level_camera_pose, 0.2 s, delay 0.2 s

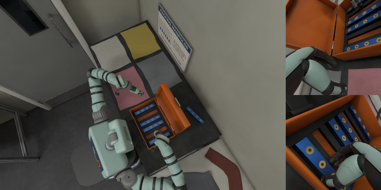R 25 1282 126, 23 95 -19, -43 27 86, 31, tips 13 17 105, 17 58 104, 3 62 105. L -125 1182 430, 7 98 16, -94 0 35, 43, tips 12 -11 104, 18 -67 105, 4 -67 105. Base. Camera 1319, -7 94 33, 100 7 0
R506820281523595481457527586031t500500500i500500500m500500500 L469796358507598516406500535043t500500500i500500500m500500500 B500500500

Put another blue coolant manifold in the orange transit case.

R506819282523595481457528586036t500501500i501512501 L469796358507598517406500535044
